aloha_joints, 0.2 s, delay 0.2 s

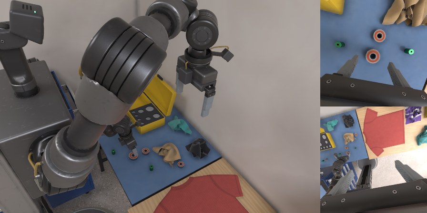R joints 161 22 -137 95 -80 61 140, 446 -281 656, 0 0 -100, 0 -100 0, 110. L joints 5 4 -36 112 -3 -105 39, 404 83 82, 21 0 -98, 0 -100 0, 79. Torso joints 846. Base. Camera 88 -672 1072, 41 64 -65, 85 -52 3
[0.095, 0.067, -0.629, 1.960, -0.055, -1.831, 0.681, 0.72, 2.809, 0.378, -2.399, 1.658, -1.401, 1.065, 2.441, 1.00, 0.846, 0.000, 0.000, 0.000]

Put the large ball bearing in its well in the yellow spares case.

[0.082, 0.093, -0.652, 1.807, -0.054, -1.651, 0.707, 0.66, 2.808, 0.378, -2.399, 1.658, -1.400, 1.065, 2.441, 1.00, 0.846, 0.000, 0.000, -0.001]
